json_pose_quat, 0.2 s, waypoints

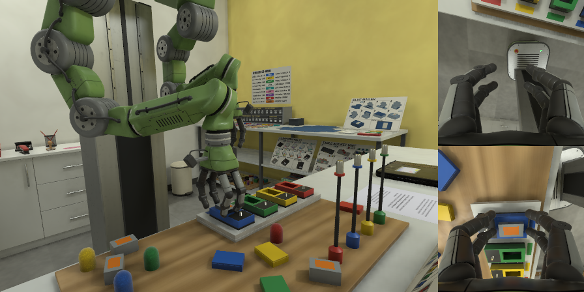R 357 -57 814, 0 0 -100, -97 22 0, 49, tips 18 -33 147, 18 32 147, -18 36 146, -18 -36 146. L 221 180 916, 0 0 -100, -4 -100 0, 49, tips 18 33 147, 18 -32 147, -18 -32 147, -18 32 147. Base. Camera 717 -518 1057, -61 78 -17, 79 61 -3
{"right": {"position": [0.357, -0.057, 0.814], "rotation": [0.001, -0.623, 0.782, 0.000], "gripper": 0.049, "thumb": [0.018, -0.033, 0.147], "index": [0.018, 0.032, 0.147], "middle": [-0.018, 0.036, 0.146], "ring": [-0.018, -0.036, 0.146]}, "left": {"position": [0.221, 0.180, 0.916], "rotation": [0.001, -1.000, 0.019, -0.001], "gripper": 0.049, "thumb": [0.018, 0.033, 0.147], "index": [0.018, -0.032, 0.147], "middle": [-0.018, -0.032, 0.147], "ring": [-0.018, 0.032, 0.147]}, "base": [0.000, 0.000, 0.000]}

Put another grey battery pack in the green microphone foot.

{"right": {"position": [0.357, -0.058, 0.828], "rotation": [0.001, -0.627, 0.779, 0.000], "gripper": 0.058, "thumb": [0.018, -0.037, 0.147], "index": [0.018, 0.036, 0.146], "middle": [-0.018, 0.037, 0.147], "ring": [-0.018, -0.037, 0.147]}, "left": {"gripper": 0.050}}
